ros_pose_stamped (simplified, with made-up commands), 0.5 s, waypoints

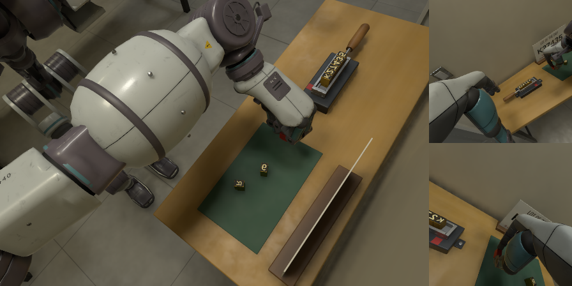R 710 211 60, 3 -3 -100, 100 -9 3, 5, tips 21 39 152, 24 74 155, 9 56 79. L 538 527 253, 0 0 -100, -100 0 0, 119, tips 21 14 152, 30 -128 154, 6 -130 154. Camera 851 -45 582, -41 26 -87, 76 62 -18
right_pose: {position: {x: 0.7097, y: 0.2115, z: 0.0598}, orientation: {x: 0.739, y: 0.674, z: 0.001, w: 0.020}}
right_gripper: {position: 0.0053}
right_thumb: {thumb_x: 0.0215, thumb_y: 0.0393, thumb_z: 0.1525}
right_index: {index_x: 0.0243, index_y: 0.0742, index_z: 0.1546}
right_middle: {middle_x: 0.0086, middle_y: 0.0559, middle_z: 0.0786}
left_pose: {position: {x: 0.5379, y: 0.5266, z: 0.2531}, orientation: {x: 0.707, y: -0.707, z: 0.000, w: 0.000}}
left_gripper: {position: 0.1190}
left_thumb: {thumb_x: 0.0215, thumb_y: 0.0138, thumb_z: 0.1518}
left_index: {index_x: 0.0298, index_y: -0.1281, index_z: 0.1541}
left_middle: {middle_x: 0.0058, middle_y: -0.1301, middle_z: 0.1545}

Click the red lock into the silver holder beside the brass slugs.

right_pose: {position: {x: 0.7096, y: 0.2106, z: 0.0515}, orientation: {x: 0.739, y: 0.673, z: -0.001, w: 0.021}}
right_gripper: {position: 0.0000}
right_thumb: {thumb_x: 0.0238, thumb_y: 0.0519, thumb_z: 0.1494}
right_index: {index_x: 0.0256, index_y: 0.0621, index_z: 0.1502}
right_middle: {middle_x: 0.0086, middle_y: 0.0559, middle_z: 0.0784}
left_pose: {position: {x: 0.5377, y: 0.5266, z: 0.2532}, orientation: {x: 0.707, y: -0.707, z: 0.000, w: 0.000}}
left_thumb: {thumb_x: 0.0214, thumb_y: 0.0135, thumb_z: 0.1519}
left_index: {index_x: 0.0297, index_y: -0.1290, index_z: 0.1544}
